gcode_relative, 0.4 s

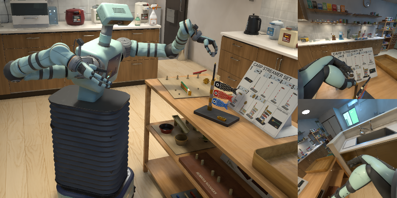R 296 -479 342, 72 57 -39, 53 -82 -21, 81, tips 13 -10 103, 18 89 104, 3 90 105. L 657 96 340, 43 -56 -71, -79 -61 0, 12, tips 13 -25 105, 21 -50 106, 5 -49 106. Base. Camera 748 -1523 732, -24 89 -39, 96 27 3

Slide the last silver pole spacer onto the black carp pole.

T2 G91 G1 X11.2 Y-12.8 Z-13.0 A2.0 B2.0 C0.6 S0.0
